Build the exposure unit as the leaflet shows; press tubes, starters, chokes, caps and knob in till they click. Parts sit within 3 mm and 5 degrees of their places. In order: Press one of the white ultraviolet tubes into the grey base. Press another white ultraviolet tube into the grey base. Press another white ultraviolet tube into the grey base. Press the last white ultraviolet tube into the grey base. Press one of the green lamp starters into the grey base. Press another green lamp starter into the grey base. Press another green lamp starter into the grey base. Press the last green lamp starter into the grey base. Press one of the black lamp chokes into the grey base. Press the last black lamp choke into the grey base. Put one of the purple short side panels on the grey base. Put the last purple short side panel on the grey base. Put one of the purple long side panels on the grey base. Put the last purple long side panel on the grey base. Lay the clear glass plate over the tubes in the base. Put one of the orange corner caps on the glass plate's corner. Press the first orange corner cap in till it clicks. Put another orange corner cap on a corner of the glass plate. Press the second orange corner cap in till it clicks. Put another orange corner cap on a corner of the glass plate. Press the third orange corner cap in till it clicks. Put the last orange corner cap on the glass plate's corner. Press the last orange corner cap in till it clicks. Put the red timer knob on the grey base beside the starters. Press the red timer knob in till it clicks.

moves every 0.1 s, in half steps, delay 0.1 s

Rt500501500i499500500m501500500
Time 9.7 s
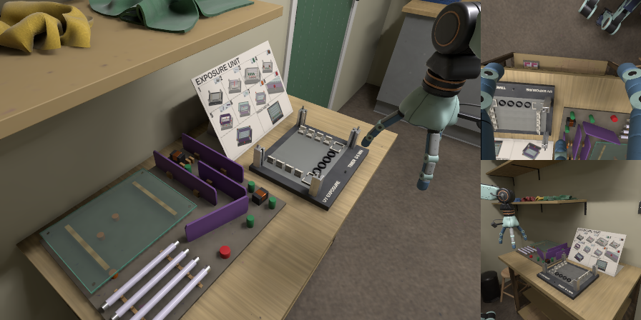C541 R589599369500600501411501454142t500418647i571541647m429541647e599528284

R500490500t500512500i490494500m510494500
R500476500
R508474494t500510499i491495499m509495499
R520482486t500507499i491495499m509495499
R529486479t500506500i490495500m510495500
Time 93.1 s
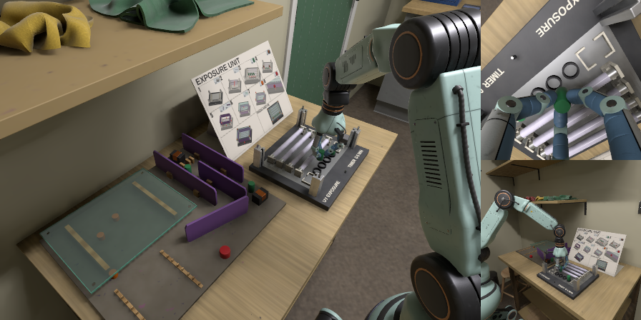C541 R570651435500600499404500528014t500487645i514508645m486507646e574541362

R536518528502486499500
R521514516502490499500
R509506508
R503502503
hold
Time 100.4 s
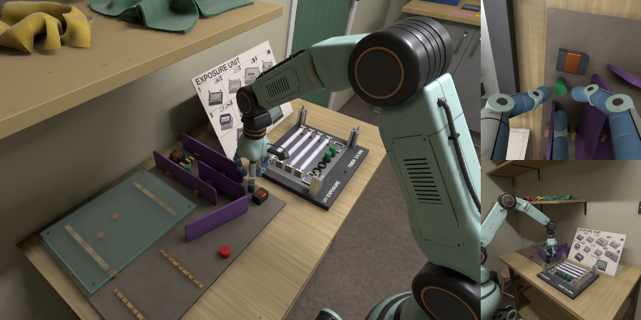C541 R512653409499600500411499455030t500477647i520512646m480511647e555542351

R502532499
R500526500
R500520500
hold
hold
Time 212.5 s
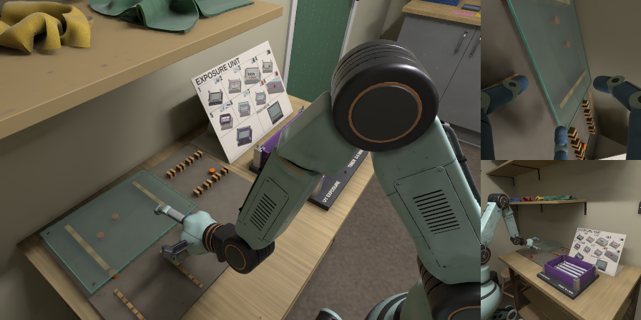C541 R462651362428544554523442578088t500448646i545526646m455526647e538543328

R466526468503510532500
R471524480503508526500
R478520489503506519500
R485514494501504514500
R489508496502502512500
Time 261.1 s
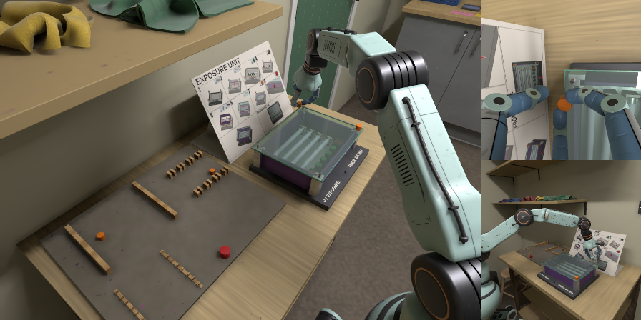C541 R558638490492595530532531411023t500474647i515506644m485507644e574567387

R513504510502500499500
hold
R500500500
hold
hold
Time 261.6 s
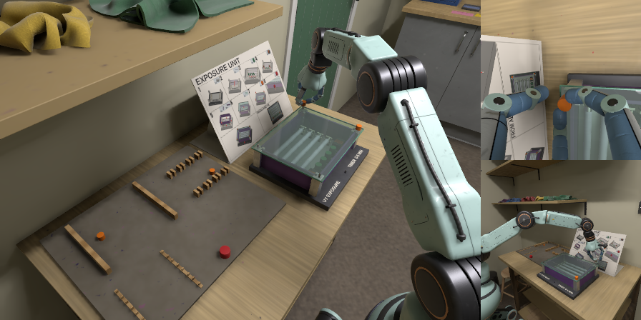C541 R561638493492595531532531411023t500474647i515506644m485507644e576569389

R500500500499500498500
R500500500497498497500
R500502500
R500504500
R500506500
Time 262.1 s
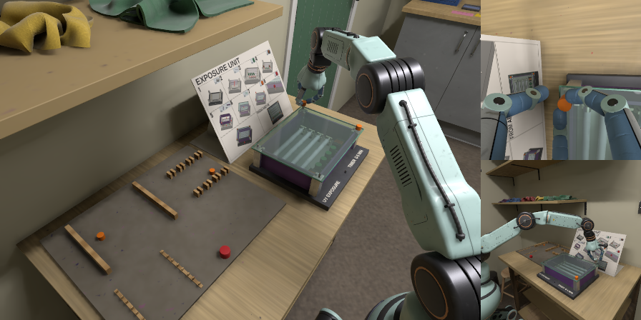C541 R562638493493595529533530411023t500474647i515506644m485507644e576571389

R500508500
R498508501
hold
R500502500
hold
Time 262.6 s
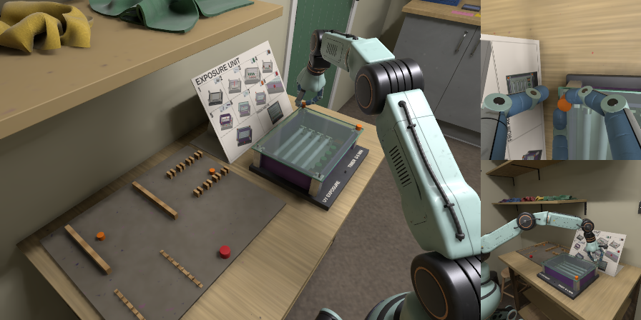C541 R561640494493595529533530411023t500474647i515506644m485507644e575571390

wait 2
R500504500i497500499m503500499
R500506500i499500500m501500500
Rt500498500i502501500m498501500
R500500500499498498500t500497500i503502500m497502500
R502492499496490495500t500498500
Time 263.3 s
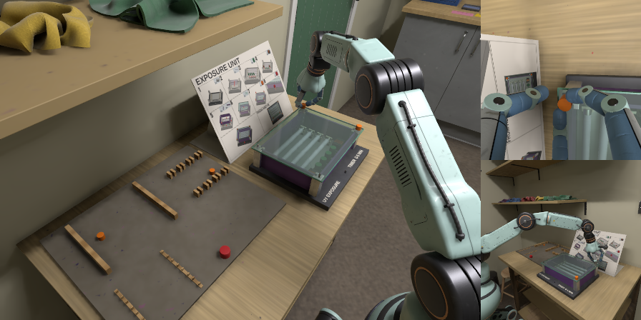C541 R562641493493595530533530411025t500474647i516507645m484507644e575571390

R502486499494482492500i503502500m497502500
R502488496491478492500i505504501m496503501
R502492496488480492500i505504502m496504502
R503494497490478490500i504504502m496503502
R502500499492478491500m497502501
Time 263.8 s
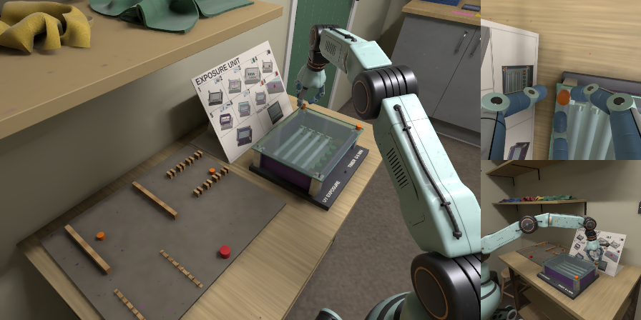C541 R562638493496597522548521415034t500472647i521511645m479511645e576577393

hold
R500500500499496498500i501501500m499501501
hold
hold
Rt500505500i496498500m505498500
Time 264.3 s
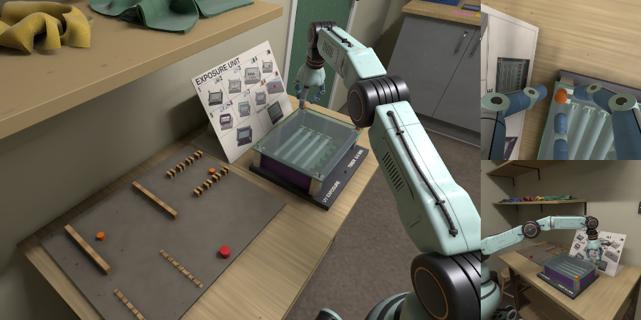C541 R562638492498598518558516420039t500472647i524513646m476514647e576583395

hold
Rt500505500i496498500m505497500
Rt500505500i496498500m505497500
Rt500505500i496498500m505497500
Rt500505500i496498500m505497500
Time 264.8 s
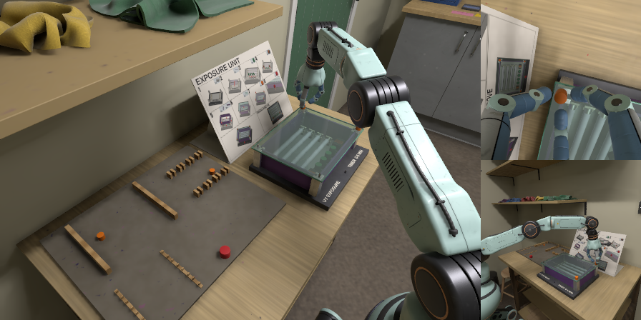C541 R562638492498598518558516420026t500479647i519511647m482510647e576583395

Rt500505500i496497500m505497500
Rt500505500i496497500m505497500
Rt500505500i496497500m505497500
Rt500505500i495498500m505497500
Rt500505500i495498500m505497500
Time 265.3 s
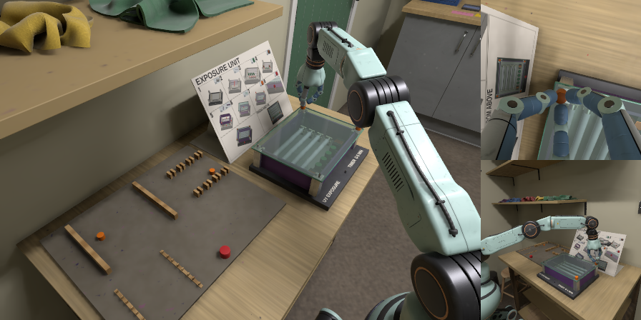C541 R562638492498598518558516420011t500487647i513507647m490506647e576583395

Rt500505500i495498500m505497500
Rt500505500i495497500m505497499
Rt500505500i495497500
Rt500503499i497498499
Rt500505497i494496496m507495496
Rt500505497i494496496
